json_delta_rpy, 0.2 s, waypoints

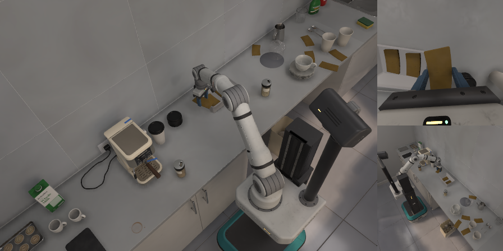R -104 -612 159, 1 0 -100, 97 22 1, 58. Base. Camera 647 333 1534, -33 -50 -80, -75 66 -11

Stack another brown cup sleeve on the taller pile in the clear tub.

{"arm": {"position": {"x": -57.3, "y": -28.6, "z": -19.2}, "rotation": {"roll": -0.2, "pitch": 0.7, "yaw": -7.0}, "grip": 0.44}, "base": {"forward": 0.2, "left": -0.1, "turn_left": 0.0}}
